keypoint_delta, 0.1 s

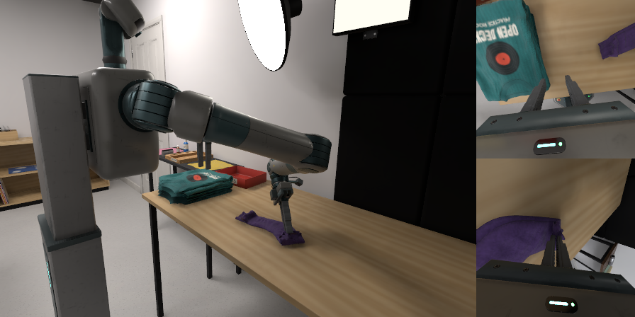R 185 472 893, 9 75 -66, 10 -67 -74, 5. L -157 314 1222, 0 100 0, 65 0 -76, 51. Base. Camera 512, 0 22 97, 100 0 0

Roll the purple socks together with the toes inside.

R498517516504482477502485487 L500500500 B500500500
